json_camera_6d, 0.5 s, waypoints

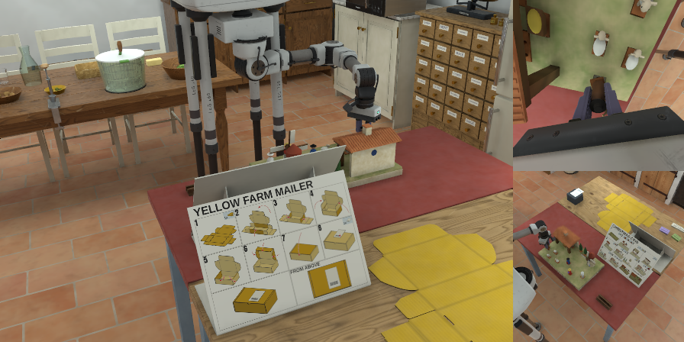R 392 -127 1887, 6 89 45, -75 -26 60, 22. Base. Camera 847, -5 -89 -46
{"arm": {"position": [0.392, -0.127, 1.887], "rotation": [-0.655, 0.376, -0.656, -0.754, -0.260, 0.604], "gripper": 0.022}, "base": [0.000, 0.000, 0.000]}

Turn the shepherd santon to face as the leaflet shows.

{"arm": {"position": [0.391, -0.125, 1.889], "rotation": [0.110, 0.443, -0.890, -0.993, 0.090, -0.078], "gripper": 0.000}, "base": [0.000, 0.000, 0.000]}
